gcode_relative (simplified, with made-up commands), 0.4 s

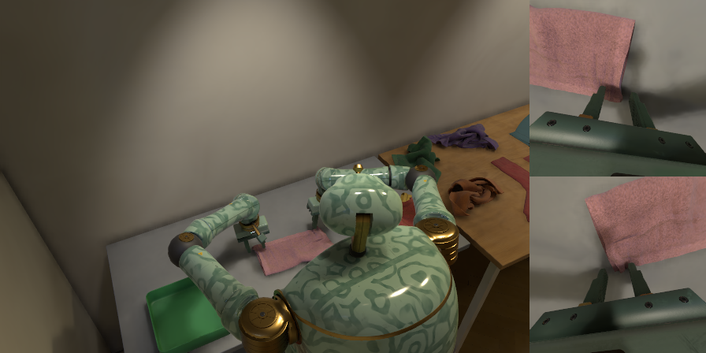R 522 -189 44, 1 11 -99, 16 98 11, 37. L 547 65 40, 0 -9 -100, 19 98 -9, 43. Base. Camera -336 409 1152, 70 -32 -64, -45 -89 -6

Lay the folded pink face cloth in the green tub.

T1 G91 G1 X-2.4 Y-12.6 Z35.3 A0.3 B-0.3 C0.0 S37.3
T2 G91 G1 X-5.9 Y-11.6 Z22.8 A0.7 B-0.2 C-0.4 S50.1
